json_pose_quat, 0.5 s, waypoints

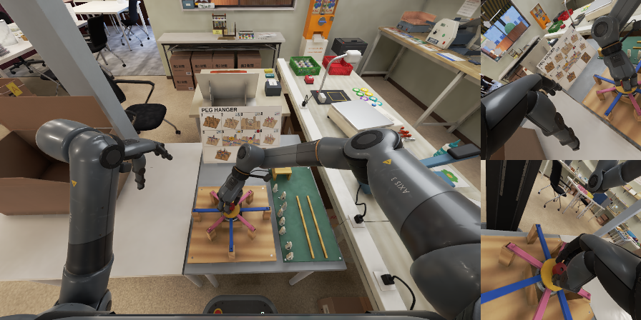R 453 32 122, -3 2 -100, -71 70 3, 23, tips 17 28 123, 25 66 124, 6 68 124, -13 40 62. L 460 253 342, -1 1 -100, -94 34 1, 96, tips 17 13 122, 29 -106 123, 6 -107 125, -18 -107 121. Base. Head 0 49. Camera 129 -1 759, 66 0 -75, 0 -100 0
{"right": {"position": [0.453, 0.032, 0.122], "rotation": [0.008, 0.387, -0.922, -0.015], "gripper": 0.023, "thumb": [0.017, 0.028, 0.123], "index": [0.025, 0.066, 0.124], "middle": [0.006, 0.068, 0.124], "ring": [-0.013, 0.040, 0.062]}, "left": {"position": [0.460, 0.253, 0.342], "rotation": [0.003, 0.576, -0.817, -0.005], "gripper": 0.096, "thumb": [0.017, 0.013, 0.122], "index": [0.029, -0.106, 0.123], "middle": [0.006, -0.107, 0.125], "ring": [-0.018, -0.107, 0.121]}, "base": [0.000, 0.000, 0.000], "head": [-0.001, 0.848]}

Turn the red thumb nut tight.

{"right": {"position": [0.453, 0.037, 0.123], "rotation": [-0.007, -0.179, -0.984, -0.022], "gripper": 0.007, "thumb": [0.018, 0.039, 0.120], "index": [0.025, 0.063, 0.123], "middle": [0.006, 0.060, 0.122], "ring": [-0.013, 0.040, 0.059]}, "left": {"position": [0.459, 0.254, 0.342]}, "base": [0.000, 0.000, 0.001]}
